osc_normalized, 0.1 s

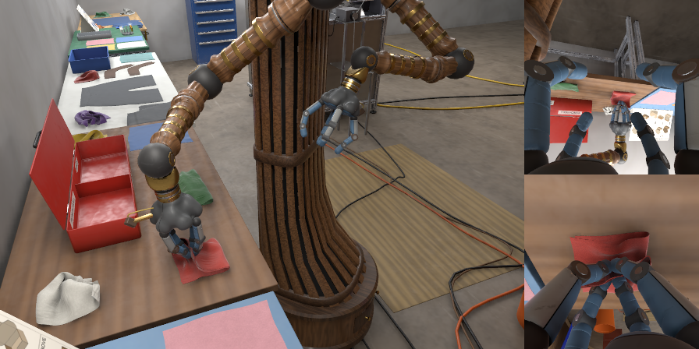R -113 -707 903, 10 10 -99, -3 99 10, 2, tips 0 -11 180, 11 -2 182, -1 11 182, -13 3 181. L 82 -223 1049, -27 -51 -82, 90 17 -41, 100, tips 0 60 179, 60 0 179, 0 -59 179, -60 0 179. Base. Camera 443 -1317 1599, -41 76 -51, 89 45 -3

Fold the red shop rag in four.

[-0.009, -0.008, -0.027, 0.010, -0.010, -0.001, 1.00, 0.000, 0.000, 0.000, 0.000, 0.000, 0.000, 0.000, 0.000, 0.000, 0.000, 0.000, 0.000, 0.000, 0.000, 0.000, 0.000, 0.000, 0.000, -0.02, 0.000, 0.000, 0.000, 0.000, 0.000, 0.000, 0.000, 0.000, 0.000, 0.000, 0.000, 0.000, 0.000, 0.000, 0.000]
